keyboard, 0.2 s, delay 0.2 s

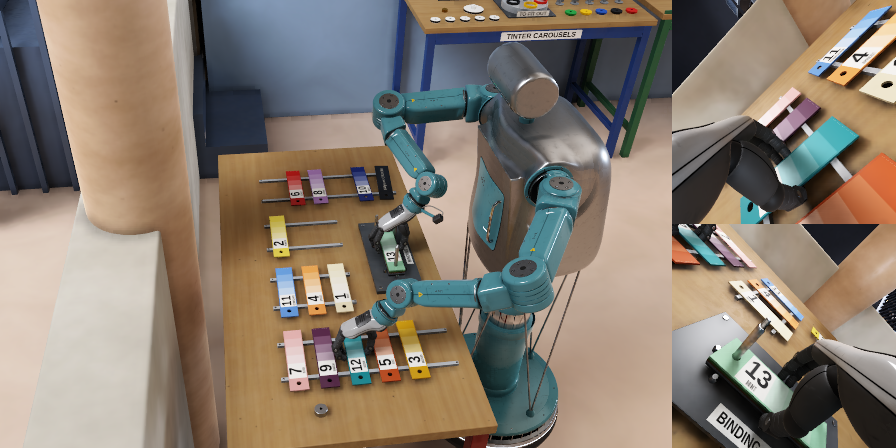R 184 1296 1580, 0 100 2, -99 0 -17, 50, tips 15 14 125, 21 78 126, 4 79 126. L 79 1317 1202, 0 100 0, 99 0 15, 42, tips 15 -18 125, 21 -74 125, 4 -75 125. Base. Camera 1333, 2 61 79, 100 -2 0

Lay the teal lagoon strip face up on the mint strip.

R> r5 z2 L> x16 index -1 2 0 middle 0 1 0
